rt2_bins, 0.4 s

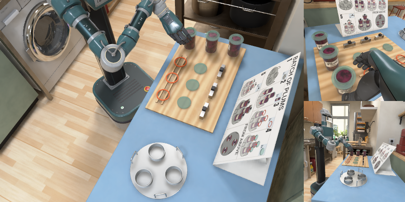R 391 219 117, 17 48 -86, 95 -33 0, 76, tips 15 1 124, 21 92 125, 4 92 125, -12 93 122, -27 90 109. Camera 1069 -418 1052, -45 26 -85, 63 77 -10

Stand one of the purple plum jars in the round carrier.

0 132 140 108 128 128 128 52 128 128 128 128 128 128 128 128 128 128 128 128 128 128 128
